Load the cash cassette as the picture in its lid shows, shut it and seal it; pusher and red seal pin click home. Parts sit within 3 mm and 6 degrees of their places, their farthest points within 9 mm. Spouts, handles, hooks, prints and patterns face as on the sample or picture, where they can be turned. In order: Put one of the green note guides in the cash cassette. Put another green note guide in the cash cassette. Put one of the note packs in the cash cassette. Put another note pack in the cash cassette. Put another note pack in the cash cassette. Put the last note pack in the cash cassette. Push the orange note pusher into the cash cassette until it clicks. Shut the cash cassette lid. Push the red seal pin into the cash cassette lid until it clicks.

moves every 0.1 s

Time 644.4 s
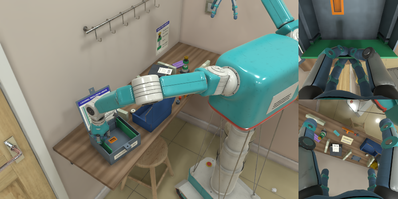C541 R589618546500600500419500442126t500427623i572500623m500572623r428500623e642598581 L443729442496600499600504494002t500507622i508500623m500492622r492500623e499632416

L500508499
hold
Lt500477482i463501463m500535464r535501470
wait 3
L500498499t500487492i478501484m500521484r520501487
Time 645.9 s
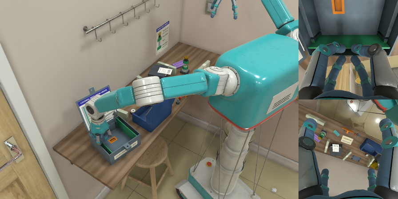C541 R589618546500600500419500442126t500427623i572500623m500572623r428500623e642598581 L443726442496600499600504495020t500517623i517500623m500484623r483500622e499632415

L509480508500495500500t500513501i514500501m500486501r486500501
L517479517500487500500i512500500
L525480526499479500500
L528484531499474501500m500496500
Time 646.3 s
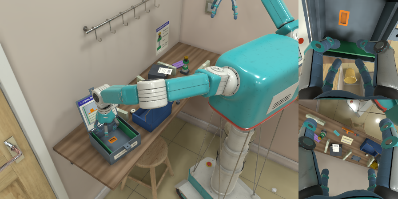C541 R589618546500600500419500442126t500427623i572500623m500572623r428500623e642598581 L452717451496600497598504518044t500529623i529500623m500471623r471500623e503631411

L527489532500472501500
L525492531500471501500
L524495531500472501500
L523497531500472501500
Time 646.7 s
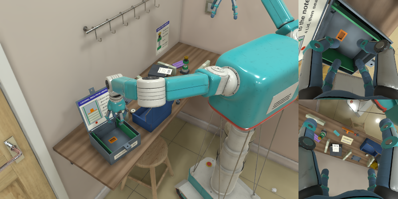C541 R589618546500600500419500442126t500427623i572500623m500572623r428500623e642598581 L463715465496600495582506557046t500529623i530500623m500470623r470500624e502630412

L521498531500471502500
L520499532500471502500
L518500533500472502500
L514501534500472502500
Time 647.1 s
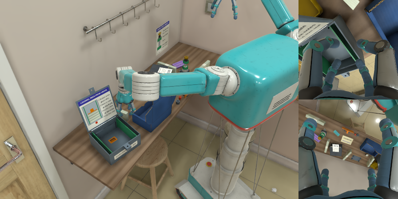C541 R589618546500600500419500442126t500427623i572500623m500572623r428500623e642598581 L471715480495600493551508586046t500529623i530500623m500470623r470500624e497630420

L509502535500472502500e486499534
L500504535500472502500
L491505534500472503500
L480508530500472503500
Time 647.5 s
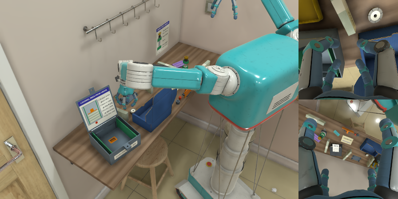C541 R589618546500600500419500442126t500427623i572500623m500572623r428500623e642598581 L469717495495599491511510599046t500529623i530500623m500470623r470500624e492631435

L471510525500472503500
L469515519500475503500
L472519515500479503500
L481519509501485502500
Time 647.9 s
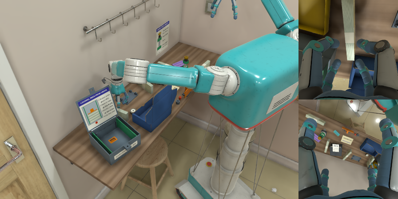C541 R589618546500600500419500442126t500427623i572500623m500572623r428500623e642598581 L457725503495599489475510596046t500529623i530500623m500470623r470500624e488636450

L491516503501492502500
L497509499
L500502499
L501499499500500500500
